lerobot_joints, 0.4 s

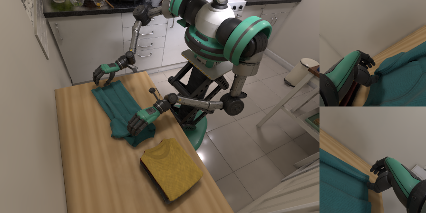R joints 51 58 -78 108 -25 -48 101, 580 -199 831, 59 4 -81, 81 1 59, 35, tips 15 22 124, 21 72 125, 4 72 125, -13 72 122, -27 74 110. L joints 8 19 -26 109 -36 -46 55, 563 153 830, 59 8 -80, -80 -9 -60, 34, tips 15 -22 124, 21 -71 125, 4 -72 126, -12 -72 122, -28 -74 109. Torso joints 249. Base. Camera 749 517 1485, -43 -49 -76, -82 56 11
{"right_j1.pos": 51.4, "right_j2.pos": 57.7, "right_j3.pos": -78.3, "right_j4.pos": 107.8, "right_j5.pos": -24.9, "right_j6.pos": -47.8, "right_j7.pos": 100.9, "right_grip.pos": 36, "right_thumb_x.pos": 14.5, "right_thumb_y.pos": 22.1, "right_thumb_z.pos": 124.4, "right_index_x.pos": 21.3, "right_index_y.pos": 71.8, "right_index_z.pos": 125.4, "right_middle_x.pos": 4.0, "right_middle_y.pos": 71.7, "right_middle_z.pos": 125.2, "right_ring_x.pos": -12.5, "right_ring_y.pos": 71.8, "right_ring_z.pos": 121.6, "right_little_x.pos": -27.4, "right_little_y.pos": 73.7, "right_little_z.pos": 109.6, "left_j1.pos": 8.0, "left_j2.pos": 18.9, "left_j3.pos": -26.0, "left_j4.pos": 109.4, "left_j5.pos": -36.1, "left_j6.pos": -46.2, "left_j7.pos": 55.0, "left_grip.pos": 35, "left_thumb_x.pos": 14.6, "left_thumb_y.pos": -22.4, "left_thumb_z.pos": 124.1, "left_index_x.pos": 21.0, "left_index_y.pos": -71.3, "left_index_z.pos": 125.2, "left_middle_x.pos": 3.6, "left_middle_y.pos": -71.5, "left_middle_z.pos": 125.6, "left_ring_x.pos": -12.4, "left_ring_y.pos": -72.1, "left_ring_z.pos": 121.8, "left_little_x.pos": -27.6, "left_little_y.pos": -74.4, "left_little_z.pos": 109.2, "t1.pos": 249.1, "forward.pos": 0.0, "left.pos": 0.0, "turn_left.pos": 0.0}

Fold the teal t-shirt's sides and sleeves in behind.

{"right_j1.pos": 54.6, "right_j2.pos": 60.1, "right_j3.pos": -78.5, "right_j4.pos": 111.5, "right_j5.pos": -14.4, "right_j6.pos": -48.0, "right_j7.pos": 93.9, "right_grip.pos": 37, "right_thumb_x.pos": 14.6, "right_thumb_y.pos": 21.7, "right_thumb_z.pos": 124.5, "right_index_x.pos": 21.2, "right_index_y.pos": 71.3, "right_index_z.pos": 125.3, "right_middle_x.pos": 4.0, "right_middle_y.pos": 71.9, "right_middle_z.pos": 125.2, "right_ring_x.pos": -12.5, "right_ring_y.pos": 72.6, "right_ring_z.pos": 121.6, "right_little_x.pos": -27.4, "right_little_y.pos": 74.6, "right_little_z.pos": 109.6, "left_j1.pos": 9.7, "left_j2.pos": 20.2, "left_j3.pos": -26.1, "left_j4.pos": 113.2, "left_j5.pos": -27.5, "left_j6.pos": -53.0, "left_j7.pos": 49.0, "left_grip.pos": 37, "left_thumb_x.pos": 14.7, "left_thumb_y.pos": -21.6, "left_thumb_z.pos": 124.1, "left_index_x.pos": 21.0, "left_index_y.pos": -71.9, "left_index_z.pos": 125.1, "left_middle_x.pos": 3.6, "left_middle_y.pos": -71.7, "left_middle_z.pos": 125.6, "left_ring_x.pos": -12.4, "left_ring_y.pos": -72.7, "left_ring_z.pos": 121.8, "left_little_x.pos": -27.5, "left_little_y.pos": -74.8, "left_little_z.pos": 109.2, "t1.pos": 249.1, "forward.pos": 0.0, "left.pos": 0.0, "turn_left.pos": 0.0}
